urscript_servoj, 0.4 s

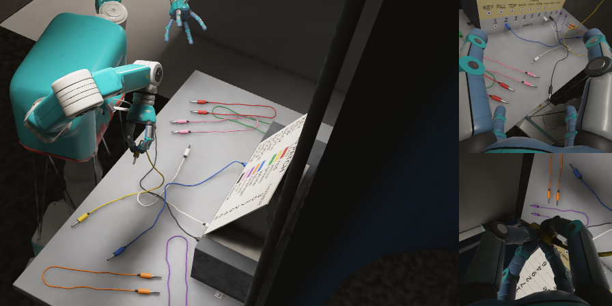R joints 147 58 -114 129 120 -104 24, 302 -285 352, 9 -70 -71, 65 58 -49, 9, tips 0 -8 118, 17 0 122, 0 15 122, -4 0 116. L joints 80 136 -92 133 -4 50 -118, 292 350 298, 42 -82 -39, -23 -51 83, 126, tips 0 73 123, 73 0 123, 0 -73 123, -73 0 123. Torso joints 464. Base. Camera 590 -1265 1513, -2 67 -74, 98 18 13
servoj([2.5703, 1.0061, -1.9928, 2.2428, 2.0958, -1.8237, 0.4171]) # right
rq_move(237) # right
set_thumb([0.000, -0.008, 0.118]) # right
set_index([0.017, 0.000, 0.122]) # right
set_middle([0.000, 0.015, 0.122]) # right
set_ring([-0.004, 0.000, 0.116]) # right
servoj([1.3921, 2.3742, -1.6065, 2.3162, -0.0614, 0.8696, -2.0647]) # left
rq_move(0) # left
set_thumb([0.000, 0.073, 0.123]) # left
set_index([0.073, 0.000, 0.123]) # left
set_middle([0.000, -0.073, 0.123]) # left
set_ring([-0.073, 0.000, 0.123]) # left
set_torso([0.464])
set_base([0.000, 0.000, 0.0000])

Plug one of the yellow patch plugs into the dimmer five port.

servoj([2.4903, 0.9213, -1.9016, 2.2432, 1.8646, -1.6920, 0.1952]) # right
rq_move(255) # right
set_thumb([0.000, -0.002, 0.114]) # right
set_index([-0.006, 0.000, 0.108]) # right
set_middle([0.000, -0.006, 0.109]) # right
set_ring([0.004, 0.000, 0.111]) # right
servoj([1.3924, 2.3744, -1.6066, 2.3164, -0.0616, 0.8689, -2.0655]) # left
set_base([0.000, 0.000, 0.0001])
